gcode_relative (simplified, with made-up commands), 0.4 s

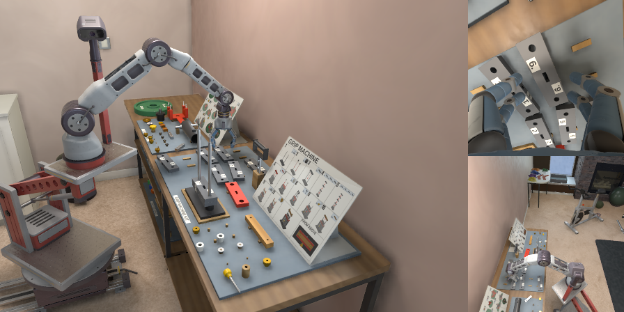R 681 512 86, 0 0 -100, 87 49 0, 75, tips 18 -45 146, 18 46 146, -18 45 146, -18 -45 146. Base. Camera 1455 -861 798, -41 80 -44, 88 47 4

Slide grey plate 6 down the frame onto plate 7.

G91 G1 X-0.1 Y0.2 Z-10.5 A0.0 B0.0 C0.0 S75.1
